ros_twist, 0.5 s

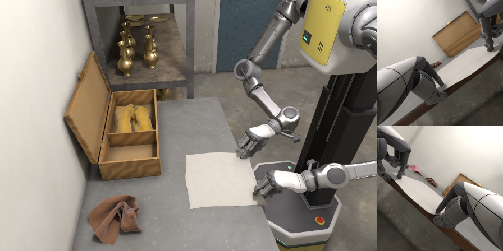R 408 206 10, 54 18 -82, 78 25 57, 4, tips 16 32 134, 18 57 136, 7 47 80, -11 43 71. L 408 386 9, 55 -8 -83, -82 11 -56, 9, tips 15 -29 134, 18 -62 136, 7 -47 80, -11 -44 71. Base. Camera 710 925 742, -9 -78 -61, -99 12 0

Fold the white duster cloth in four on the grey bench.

right_twist: {linear: {x: -0.006, y: -0.004, z: -0.004}, angular: {x: 0.00, y: 0.00, z: 0.00}}
right_gripper: {position: 0.000}
right_thumb: {thumb_x: 0.003, thumb_y: 0.014, thumb_z: 0.000}
right_index: {index_x: -0.001, index_y: 0.005, index_z: 0.002}
right_middle: {middle_x: 0.000, middle_y: 0.000, middle_z: 0.000}
right_ring: {ring_x: 0.000, ring_y: 0.000, ring_z: 0.000}
left_twist: {linear: {x: -0.006, y: 0.002, z: -0.005}, angular: {x: 0.00, y: 0.00, z: 0.00}}
left_gripper: {position: 0.000}
left_thumb: {thumb_x: 0.002, thumb_y: -0.015, thumb_z: 0.000}
left_index: {index_x: 0.001, index_y: 0.006, index_z: 0.000}
left_middle: {middle_x: 0.000, middle_y: 0.000, middle_z: 0.000}
left_ring: {ring_x: 0.000, ring_y: 0.000, ring_z: 0.000}
cmd_vel: {linear: {x: 0.000, y: 0.000}, angular: {z: 0.000}}
